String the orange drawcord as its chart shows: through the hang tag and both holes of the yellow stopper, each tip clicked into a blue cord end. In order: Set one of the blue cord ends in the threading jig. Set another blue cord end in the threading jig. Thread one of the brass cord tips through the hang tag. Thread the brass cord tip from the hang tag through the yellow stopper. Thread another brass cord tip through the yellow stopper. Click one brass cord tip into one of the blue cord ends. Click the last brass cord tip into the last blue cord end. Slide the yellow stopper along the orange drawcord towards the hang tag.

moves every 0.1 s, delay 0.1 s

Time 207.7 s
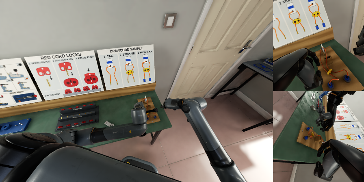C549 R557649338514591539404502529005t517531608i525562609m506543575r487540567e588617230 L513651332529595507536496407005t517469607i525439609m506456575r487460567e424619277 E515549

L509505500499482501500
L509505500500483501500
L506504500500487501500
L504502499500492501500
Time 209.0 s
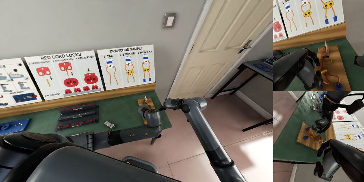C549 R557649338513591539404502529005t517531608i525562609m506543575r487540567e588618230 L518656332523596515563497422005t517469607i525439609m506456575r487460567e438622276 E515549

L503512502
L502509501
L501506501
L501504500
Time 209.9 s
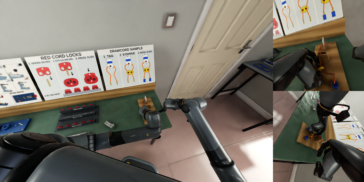C549 R557649338513591539404502529005t517531608i525562609m506543575r487540567e588618230 L519662333523596515563497422005t517469607i525439609m506456575r487460567e440622275 E515549

Lt500496500i500505500
hold
Lt500496500i500505500
Li500505500
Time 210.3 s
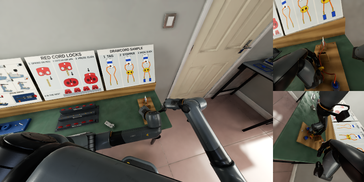C549 R557649338513591539404502529005t517531608i525562609m506543575r487540567e588618230 L519662333523596515563497422000t517465607i525444609m506456575r487460567e439622275 E515549

Lt500500501i500503500
Lt500499499i500503498
Lt501495498i500505497m500500497r500500497
hold
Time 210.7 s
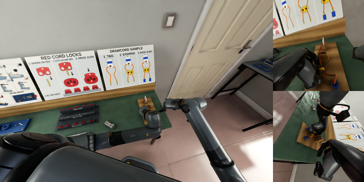C549 R557649338513591539404502529005t517531608i525562609m506543575r487540567e588618230 L519662333523596515563497422000t517465607i525447609m506456574r487460566e439622275 E515549

Lm500500497r500500497
Lm500500497r500500497
Lm500500497r500500497
Lm500500497r500500497
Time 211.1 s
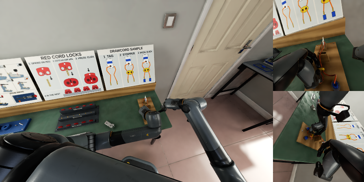C549 R557649338513591539404502529005t517531608i525562609m506543575r487540567e588618230 L519662333523596515563497422000t517464607i525447609m506456570r487460562e440622275 E515549

hold
Lm500500497r500499497
hold
hold
Lm500500497r500499498
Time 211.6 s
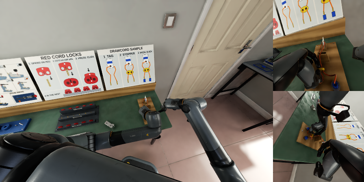C549 R557649338513591539404502529005t517531608i525562609m506543575r487540567e588618230 L519662333523596515563497422000t517464607i525447609m506456566r487459558e439622275 E515549

hold
hold
R498500503498496503500 L500498500e499499504
R496501506495493507500 L500495501
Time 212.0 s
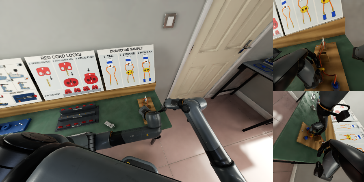C549 R556649338511592538404500527005t517531608i525562609m506543575r487540567e588617231 L519662333523596515563497422000t517464607i524447609m506456564r487458556e439622276 E515549

R496501509493491510500 L500491502
R494501510492490511500 L501488502
R494500510492490511500 L501485503500501500500
R494500510492490511500 L500484504499503501500
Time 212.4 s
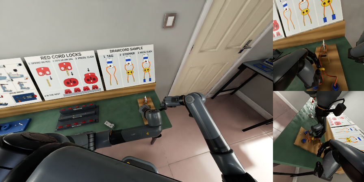C549 R553649342492596528402487514005t517531608i525562609m506543575r487540567e589614241 L519657334523596514562497422000t517464608i524447609m506456564r487458556e440622277 E515549

R493501511491490512500 L500483506499504502500
R492502513491490512500 L501484507499505503500
R491502515492490512500 L501485508499506503500
R490501515492491513500 L501488509498506503500
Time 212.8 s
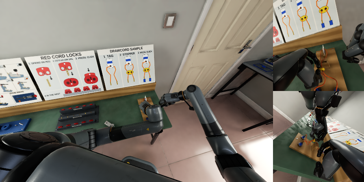C549 R549650347471595513404471502005t517531608i525562609m506543575r487540567e586610256 L519650336521597511556497417000t517464608i524447609m506456564r487458556e440621280 E515549

R489501516492493513500 L500492511498506503500
R488502518492495511500 L500495513499506503500e499493513
R488503518493498510500 L500498515499505502500e498493513
R488503518494500508500 L500501514499505502500
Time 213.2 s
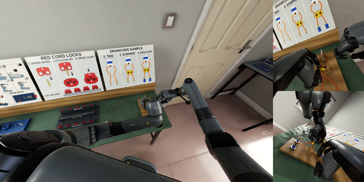C549 R544650354454589500411454499005t517531608i525562609m506543575r487540567e579601272 L520648342518598507549498413000t517464608i524447609m506456564r487458556e440618286 E515549

R488503516495502506500 L500503509499506503500
R489502515495503504500 L500504505499505502500
R491502512496503502500 L500504502499504501500
R494501508498502501500 L500503500500503501500
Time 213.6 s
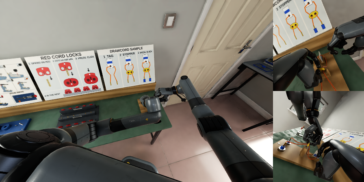C549 R539651360447585495415448506005t517531608i525562609m506543575r487540567e572590285 L520650344515599504543497410000t517464608i524447609m506456564r487458556e439617288 E515549

R498502504499502500500
R500501501
L500500500
hold
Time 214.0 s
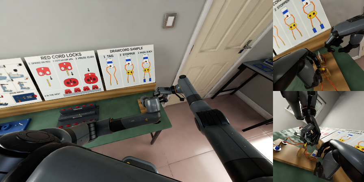C549 R538651361447585495415447508005t517531608i525562609m506543575r487540567e571589286 L520650344515599505541498409000t517464608i524447609m506456564r487458556e439617288 E515549

hold
hold
hold
hold
L500500499499499500500
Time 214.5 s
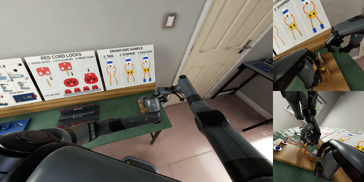C549 R538651361447585495415448508005t517531608i525562609m506543575r487540567e571589286 L519650344515599505541498409000t517464608i524447609m506456564r487458556e439617288 E515549

L500500499497495501500
L500501499496491503500
L501502499496491503500
L500503499497493502500
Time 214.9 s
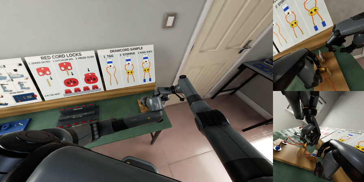C549 R538652361447585495415448508005t517531608i525562609m506543575r487540567e571589286 L519651344511599501550495414000t517464608i524447609m506456564r487458556e444617288 E515549

L500503499498496501500
L500502500
L500502500
L500503500
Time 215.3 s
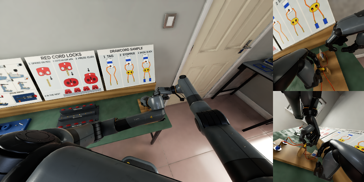C549 R538651361447585495415448508005t517531608i525562609m506543575r487540567e571589286 L519651344511599500554494416000t517464607i524447609m506456564r487458556e446617288 E515549

hold
hold
hold
hold
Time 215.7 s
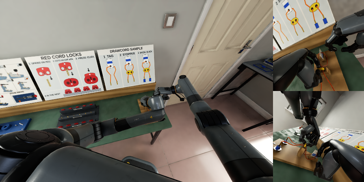C549 R538651361447585495415448508005t517531608i525562609m506543575r487540567e571589286 L519652344511599500554494416000t517464607i524447609m506456564r487458556e446618288 E515549

hold
hold
hold
L499501500497496495500
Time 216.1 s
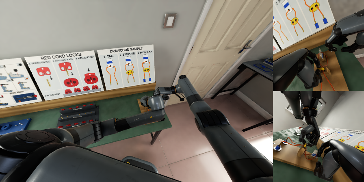C549 R538651361447585495415448508005t517531608i525562609m506543575r487540567e571589286 L519652344511599500554494416000t517464607i524447609m506456564r487458556e446618288 E515549

L498500500494493491500
L499500499495495493500
hold
hold
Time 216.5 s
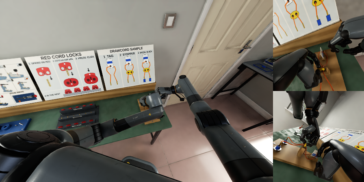C549 R538651361447585495415448508005t517531608i525562609m506543575r487540567e571589286 L519651343520598495558484420000t517464607i524447609m506456564r487458556e446619285 E515549

L500501500
L500502499
hold
L500502500
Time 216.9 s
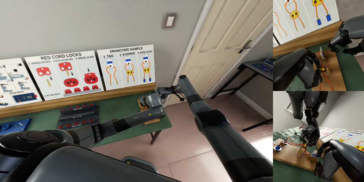C549 R538651361447585495415448508005t517531608i525562609m506543575r487540567e571589286 L519652343519598495558484420000t517464607i524447609m506456564r487458556e446619285 E515549

L500502500
hold
hold
hold
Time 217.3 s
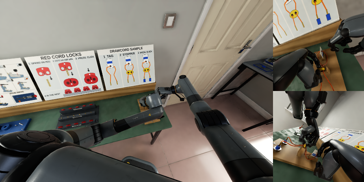C549 R538651361447585495415448508005t517531608i525562609m506543575r487540567e571589286 L519652343519598495558484420000t517464607i524447609m506456564r487458556e446619285 E515549

hold
hold
hold
Lt501498499i500502499
L500500500t500501500i500501500
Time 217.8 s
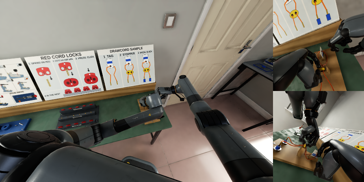C549 R538652361447585495415448508005t517531608i525562609m506543575r487540567e571589286 L519652343519598495558484420000t517464607i524447609m506456564r487458556e446619285 E515549

Li500499500
Lt500502500i500498500
Lt500502500i500497500
Lt500503500i500497500
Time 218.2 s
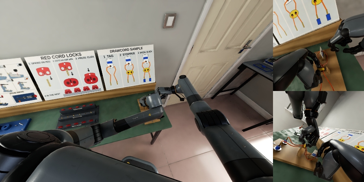C549 R538652361447585495415448508005t517531608i525562609m506543575r487540567e571589286 L519652343519598495558484420000t516466608i525446609m506456564r487458556e446619285 E515549

Lt501506500i501492500m500501504r500501504
Lt501504500m500501507r500502506
Lm500500508r500501507
Lm500499506r500500506
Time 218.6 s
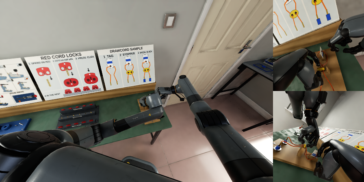C549 R538652361447585495415448508005t517531608i525562609m506543575r487540567e571589286 L519652343519598495558484420007t517471608i525438609m506457569r487460561e446619285 E515549

Lm500499504r500500504
L500500500
Lm500500502r500500501
hold
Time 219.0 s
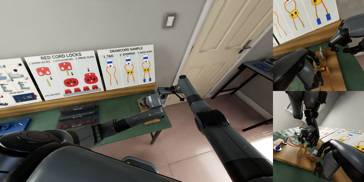C549 R538652361447585495415448508005t517531608i525562609m506543575r487540567e571589286 L519652343519598495558484420008t517471608i525437609m506456574r487460566e446619285 E515549

L500498500
L500496500
L500493500
L500490500
L499487499500500499500e498498504
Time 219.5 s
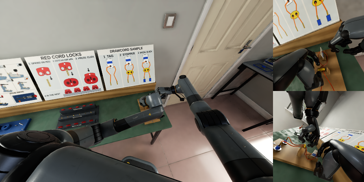C549 R538652361447585495415448508005t517531608i525562609m506543575r487540567e571589286 L519651343519598495558484420008t517471608i525437609m506456575r487459566e446619285 E515549

L497486498500502499500
L490487496501505497500
L482488492502509494500
L476489489503513492500
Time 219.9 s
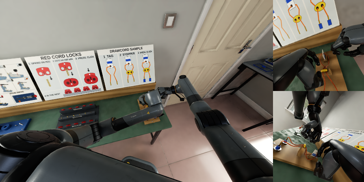C549 R538652361447585495415447508005t517531608i525562609m506543575r487540567e570589286 L516645342523597495553483417008t517471608i525437609m506456575r487459566e439619284 E515549

L472489487504515492500
L471489486504516491500
L473489487504515491500
R500500500 L478491489503513493500
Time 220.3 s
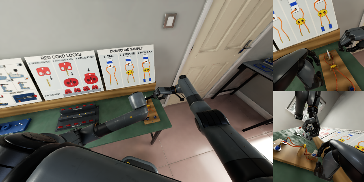C549 R538651361447585495415448508005t517531608i525562609m506543575r487540567e571589286 L505640337534594494531483407008t517471608i525437609m506456575r487459566e418617274 E515549

L484494492502509495500
L492497496501505497500e482493492
L497499499
hold
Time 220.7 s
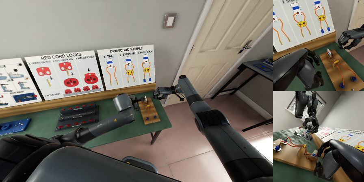C549 R538651361447585495415448508005t517531608i525562609m506543575r487540567e571589286 L500637334540592493519484403008t517471608i525437609m506456575r487459566e410614270 E515549

hold
hold
hold
hold
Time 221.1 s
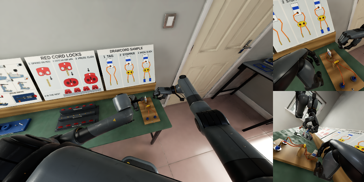C549 R538651361447585495415448508005t517531608i525562609m506543575r487540567e571589286 L499637334540592492519484403008t517471608i525437609m506456575r487459566e409614270 E515549

hold
hold
hold
hold
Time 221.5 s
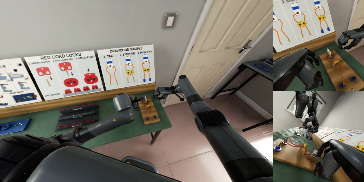C549 R538651361447585495415448508005t517531608i525562609m506543575r487540567e571589286 L499637334539592492519484403008t517471608i525437609m506456575r487459566e410614270 E515549

hold
hold
hold
hold
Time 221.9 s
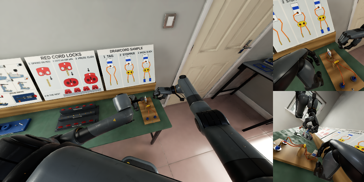C549 R538651361447585495415448508005t517531608i525562609m506543575r487540567e571589286 L499637334540592492519484403008t517471608i525437609m506456575r487459566e410614270 E515549

done
